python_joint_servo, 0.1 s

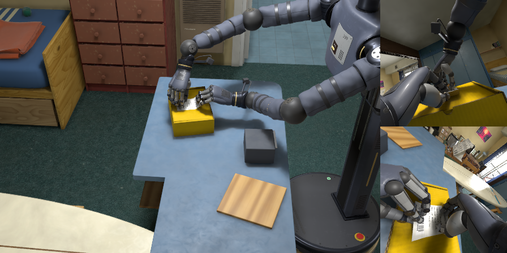R joints 74 22 -82 46 104 -52 -46, 698 -128 87, 0 0 -100, 52 86 0, 25, tips 15 26 124, 21 66 125, 4 66 125, -13 67 122, -27 70 109. L joints 61 1 -108 71 -38 -71 136, 627 -127 99, 77 -36 -52, -59 -11 -80, 4, tips 14 -33 125, 19 -49 125, 3 -55 125, -13 -55 122, -28 -53 109. Torso joints 751. Base. Camera 879 1428 1236, -10 -77 -63, -99 15 -2
right.servo_j([1.283, 0.385, -1.429, 0.799, 1.817, -0.908, -0.809])
right.gripper.move(0.025)
right.move_thumb(0.015, 0.026, 0.124)
right.move_index(0.021, 0.066, 0.125)
right.move_middle(0.004, 0.066, 0.125)
right.move_ring(-0.013, 0.067, 0.122)
right.move_little(-0.027, 0.070, 0.109)
left.servo_j([1.058, 0.025, -1.893, 1.239, -0.662, -1.244, 2.367])
left.gripper.move(0.004)
left.move_thumb(0.014, -0.033, 0.125)
left.move_index(0.019, -0.049, 0.125)
left.move_middle(0.003, -0.055, 0.125)
left.move_ring(-0.013, -0.055, 0.122)
left.move_little(-0.028, -0.053, 0.109)
torso.move(0.751)
base.move(0.000, 0.000, 0.000)

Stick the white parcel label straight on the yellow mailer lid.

right.servo_j([1.263, 0.373, -1.424, 0.770, 1.825, -0.903, -0.840])
right.move_thumb(0.015, 0.027, 0.125)
right.move_index(0.021, 0.067, 0.126)
right.move_middle(0.003, 0.067, 0.126)
left.servo_j([1.064, 0.028, -1.887, 1.241, -0.657, -1.237, 2.364])
left.gripper.move(0.023)
left.move_thumb(0.015, -0.025, 0.124)
left.move_index(0.020, -0.063, 0.125)
left.move_middle(0.003, -0.065, 0.126)
left.move_ring(-0.013, -0.065, 0.122)
left.move_little(-0.028, -0.066, 0.109)
